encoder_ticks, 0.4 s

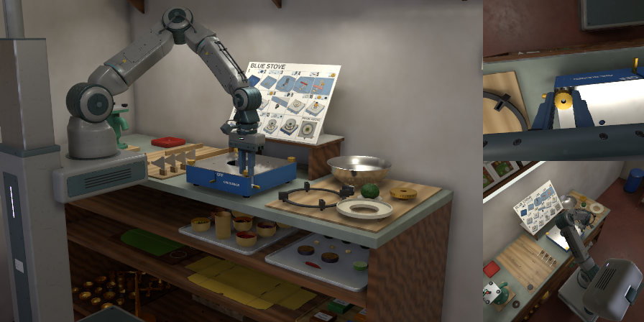R joints 10 50 -52 111 55 48 87, 372 -356 91, 0 1 -100, 0 100 1, 23. Torso joints 516. Base. Camera -855 -1404 508, 73 64 -23, 66 -75 0
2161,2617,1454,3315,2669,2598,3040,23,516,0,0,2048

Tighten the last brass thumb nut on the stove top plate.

2130,2653,1402,3314,2715,2634,3278,43,517,0,0,2048
